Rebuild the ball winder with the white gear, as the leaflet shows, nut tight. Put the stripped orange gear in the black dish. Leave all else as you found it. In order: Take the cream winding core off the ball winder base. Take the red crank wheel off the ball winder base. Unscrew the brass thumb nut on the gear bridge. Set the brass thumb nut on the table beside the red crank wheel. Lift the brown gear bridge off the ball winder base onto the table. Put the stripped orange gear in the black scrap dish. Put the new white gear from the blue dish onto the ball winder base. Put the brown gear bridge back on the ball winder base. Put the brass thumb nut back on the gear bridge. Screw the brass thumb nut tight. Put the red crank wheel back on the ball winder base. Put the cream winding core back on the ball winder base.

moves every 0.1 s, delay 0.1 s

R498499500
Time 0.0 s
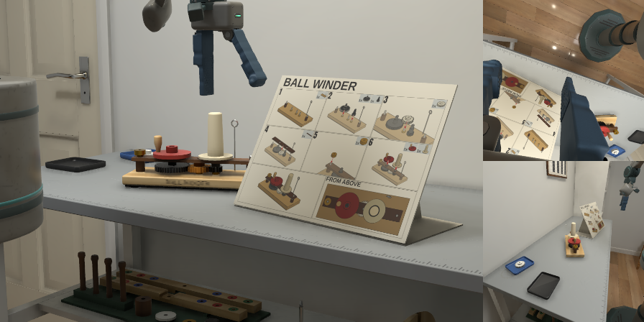C510 R485527580499600500415499553090e424390580

B502504500
B508513500
R498498501 B515526500
B521538500
B526546500
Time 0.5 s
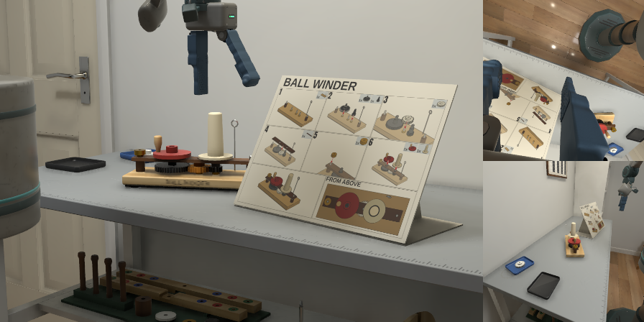C510 R479527590499600500415499553090e418389590

B529551501
B529551501
B527548500
B523541500
B517530500
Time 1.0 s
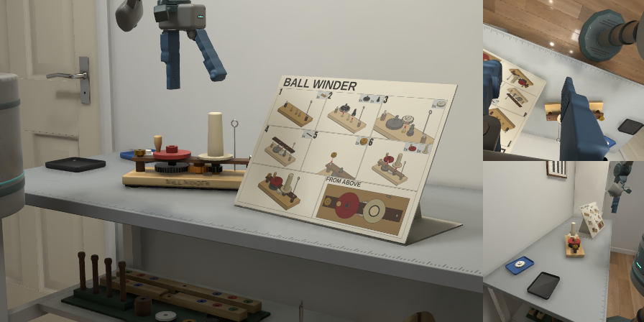C510 R465527617499600500415499553090e404390616

B510517500
hold
hold
hold
hold
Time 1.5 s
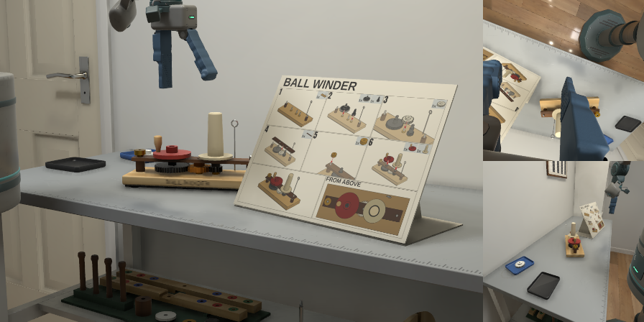C510 R463528620499600500415499553090e402390620

hold
hold
hold
R502499511501500498494
R505500525503500495483
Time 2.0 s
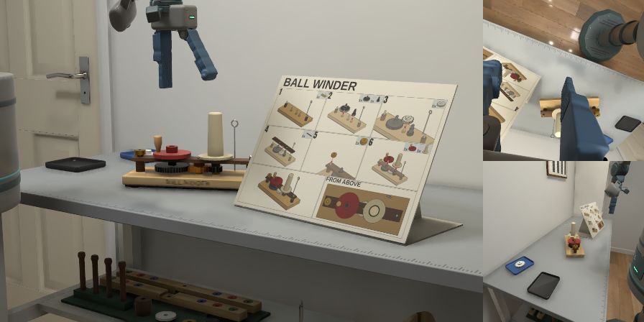C510 R463528622500600501415500553090e402390621

R509502542505501489500
R513504552508502484475
R514507557510502485500
R514510558511502489491
R514513558512501493500
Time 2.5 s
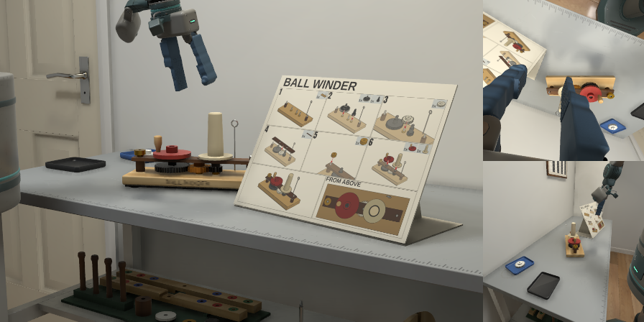C510 R470532649522597513418511556052e403391631

R513515558513501497500
R511516555515500500500
R510516550515499501500
R508512538512499501500
R505507525507499500500
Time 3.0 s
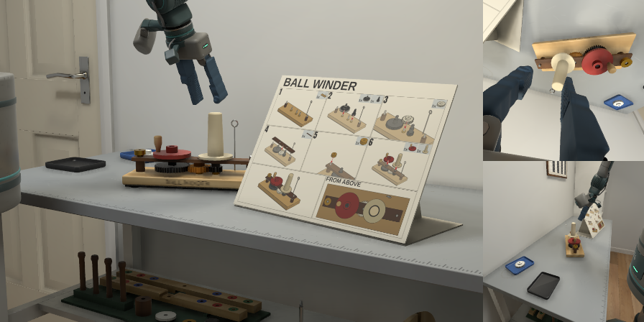C510 R477541678522591535418497558052e414401640

R502502513504500499500
R500500505502500499500
R499499501
hold
hold
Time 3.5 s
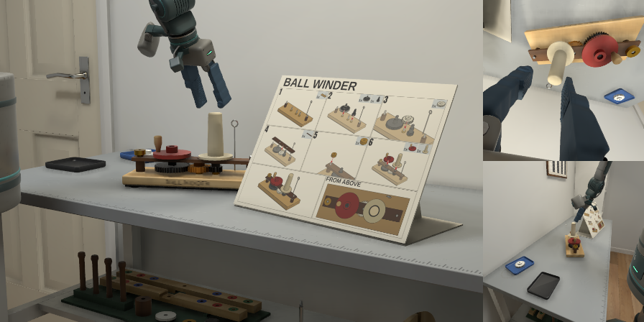C510 R477542680522590537418497557052e415402641

hold
hold
R497498500
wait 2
R498498499
hold
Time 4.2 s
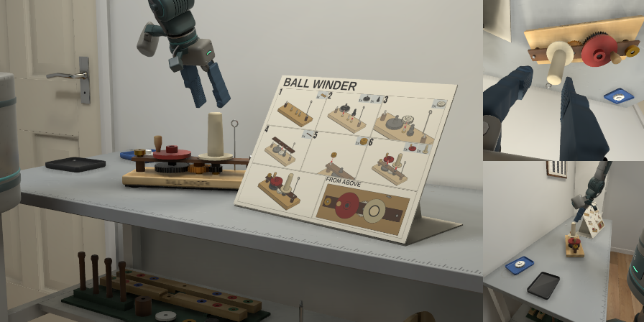C510 R477542680522590537418497557052e415402641

R498499500
R499506503
R500514507500500501500
R503521509
R505524510
